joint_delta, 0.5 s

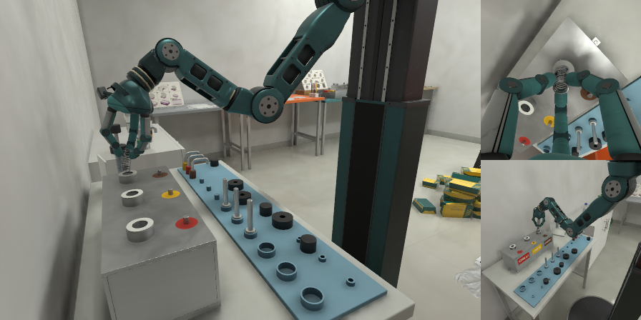R joints 10 33 94 16 -75 160, 641 -65 203, 24 -1 -97, -95 -21 -23, 16, tips 0 -16 152, 14 8 152, -15 9 152. Torso joints 698. Base. Camera 661 612 376, -40 -86 -31, -90 43 -4

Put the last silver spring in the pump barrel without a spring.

R497510475493487502485t500508496i489494494m511494494 B500500500
